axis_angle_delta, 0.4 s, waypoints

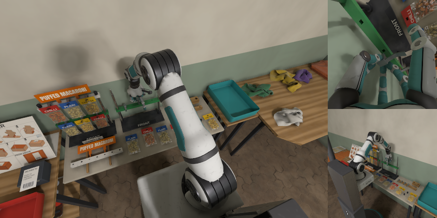R 712 111 245, 16 0 -99, 0 100 0, 12, tips 0 -15 145, 89 -29 145, 6 12 145, -6 12 145, -25 -9 147. Base. Camera 14 163 1007, 57 -20 -79, -33 -94 0

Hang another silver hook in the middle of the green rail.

position: 0.0 0.0 -1.2; gripper: 3.1; thumb: 0.0 4.1 -4.0; index: 0.0 0.0 0.0; middle: -1.6 -3.4 -3.1; ring: 1.5 -3.3 -3.0; little: 0.0 0.0 0.0
base: 0.0 0.0 0.0
